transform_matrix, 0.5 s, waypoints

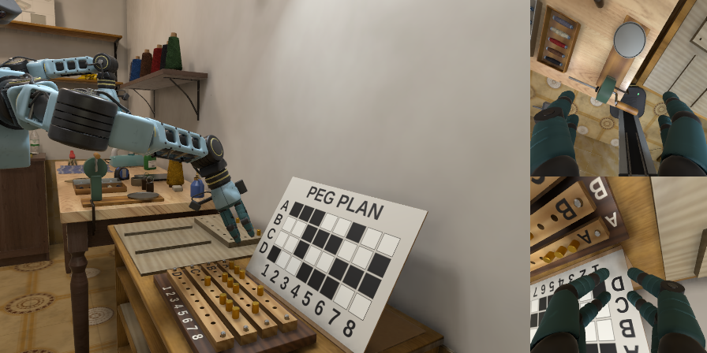R 382 -585 105, 27 -35 -90, 78 63 -1, 23, tips 18 -20 131, 19 19 131, -19 20 131, -19 -19 131. L 480 110 340, 0 0 -100, 0 -100 0, 112, tips 19 66 131, 19 -66 131, -19 -66 131, -19 66 131. Base. Camera -326 -1101 383, 83 54 -15, 55 -84 4
right matrix: -0.566 0.780 0.268 0.382 0.699 0.626 -0.345 -0.585 -0.437 -0.008 -0.900 0.105; gripper: 0.023; thumb: 0.018 -0.020 0.131; index: 0.019 0.019 0.131; middle: -0.019 0.020 0.131; ring: -0.019 -0.019 0.131
left matrix: 1.000 0.000 -0.001 0.480 0.000 -1.000 0.002 0.110 -0.001 -0.002 -1.000 0.340; gripper: 0.112; thumb: 0.019 0.066 0.131; index: 0.019 -0.066 0.131; middle: -0.019 -0.066 0.131; ring: -0.019 0.066 0.131
base: 0.000 0.000 0.000

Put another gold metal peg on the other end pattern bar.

right matrix: -0.781 0.495 0.380 0.578 0.446 0.869 -0.216 -0.508 -0.437 0.001 -0.900 0.100; index: 0.019 0.020 0.131
left matrix: 1.000 0.000 -0.003 0.480 0.000 -1.000 0.001 0.111 -0.003 -0.001 -1.000 0.340
